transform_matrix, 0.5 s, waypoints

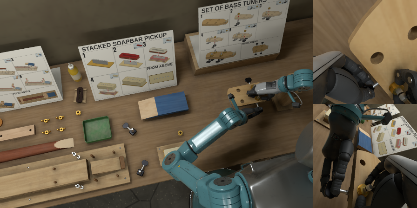R 422 -81 151, 1 1 -100, 40 92 1, 14, tips 17 26 106, 17 68 108, 6 43 74. L 372 -77 132, 18 -98 -10, 3 -9 100, 0, tips 14 -39 124, 23 -54 125, 6 -54 125. Base. Camera 56 447 1273, 36 -7 -93, -20 -98 0
right matrix: -0.915 0.403 0.006 0.422 0.403 0.915 0.011 -0.081 -0.001 0.013 -1.000 0.151; gripper: 0.014; thumb: 0.017 0.026 0.106; index: 0.017 0.068 0.108; middle: 0.006 0.043 0.074
left matrix: 0.983 0.029 0.181 0.372 0.182 -0.092 -0.979 -0.077 -0.012 0.995 -0.096 0.132; gripper: 0.000; thumb: 0.014 -0.039 0.124; index: 0.023 -0.054 0.125; middle: 0.006 -0.054 0.125
base: 0.000 0.000 0.000

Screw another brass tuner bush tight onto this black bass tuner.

right matrix: -0.900 -0.436 -0.007 0.422 -0.436 0.900 0.019 -0.079 -0.002 0.021 -1.000 0.152; thumb: 0.017 0.026 0.107; index: 0.017 0.067 0.108; middle: 0.006 0.044 0.075
left matrix: 0.983 0.028 0.180 0.372 0.182 -0.092 -0.979 -0.077 -0.011 0.995 -0.096 0.132; thumb: 0.014 -0.053 0.119; index: 0.021 -0.043 0.121; middle: 0.006 -0.048 0.122
